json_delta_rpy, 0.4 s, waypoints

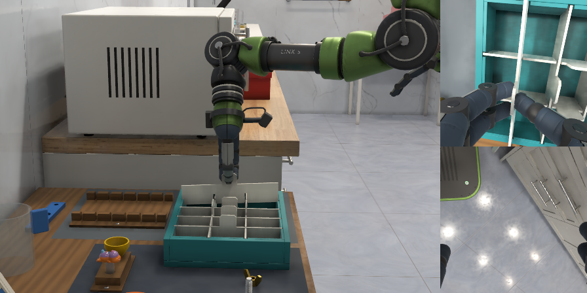R 195 -212 191, 34 3 -94, 94 8 34, 126, tips 0 -75 146, 12 74 147, -12 74 147. L 363 332 103, 6 -11 -99, -60 79 -12, 0, tips 0 7 144, 12 -7 146, -12 -7 146. Base. Camera -370 1245 470, 62 -74 -25, -77 -64 1

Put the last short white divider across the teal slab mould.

{"right": {"position": {"x": -0.1, "y": 0.1, "z": 0.0}, "index": {"index_x": 0.0, "index_y": -0.1, "index_z": 0.0}, "middle": {"middle_x": 0.0, "middle_y": -0.1, "middle_z": 0.0}}, "left": {"position": {"x": -2.7, "y": -1.1, "z": -11.6}, "rotation": {"roll": 1.1, "pitch": -1.3, "yaw": 0.0}, "thumb": {"thumb_x": 0.0, "thumb_y": -17.0, "thumb_z": -9.2}, "index": {"index_x": 0.0, "index_y": 15.9, "index_z": -8.0}, "middle": {"middle_x": 0.0, "middle_y": 14.9, "middle_z": -7.8}}, "base": {"forward": 0.0, "left": -0.3, "turn_left": 0.0}}
